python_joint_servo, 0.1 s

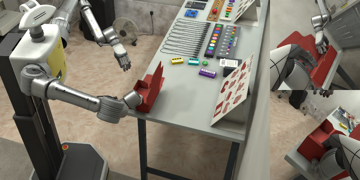R joints 80 32 -114 106 37 -16 42, 506 69 843, 0 2 -100, 10 99 2, 4, tips 21 58 123, 27 80 138, 6 77 136, -12 75 132. L joints -21 96 -27 136 32 2 21, 396 328 956, 23 -24 -94, -56 76 -32, 55, tips 13 -15 134, 25 -86 135, 6 -87 135, -11 -88 131. Torso joints 789. Base. Camera 742 -1289 2240, -13 73 -67, 99 13 -4
right.servo_j([1.389, 0.559, -1.989, 1.842, 0.652, -0.273, 0.733])
right.gripper.move(0.004)
right.move_thumb(0.021, 0.058, 0.123)
right.move_index(0.027, 0.080, 0.138)
right.move_middle(0.006, 0.077, 0.136)
right.move_ring(-0.012, 0.075, 0.132)
left.servo_j([-0.365, 1.673, -0.464, 2.378, 0.559, 0.032, 0.372])
left.gripper.move(0.055)
left.move_thumb(0.013, -0.015, 0.134)
left.move_index(0.025, -0.086, 0.135)
left.move_middle(0.006, -0.087, 0.135)
left.move_ring(-0.011, -0.088, 0.131)
torso.move(0.789)
base.move(0.000, 0.000, 0.000)

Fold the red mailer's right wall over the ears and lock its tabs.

right.servo_j([1.399, 0.560, -2.005, 1.855, 0.652, -0.268, 0.719])
right.gripper.move(0.000)
right.move_thumb(0.025, 0.074, 0.110)
right.move_index(0.027, 0.076, 0.137)
right.move_middle(0.006, 0.066, 0.132)
right.move_ring(-0.012, 0.072, 0.132)
left.servo_j([-0.571, 1.588, -0.308, 2.292, 0.529, 0.160, 0.335])
left.move_index(0.026, -0.086, 0.135)
left.move_middle(0.006, -0.087, 0.134)
left.move_ring(-0.011, -0.087, 0.131)
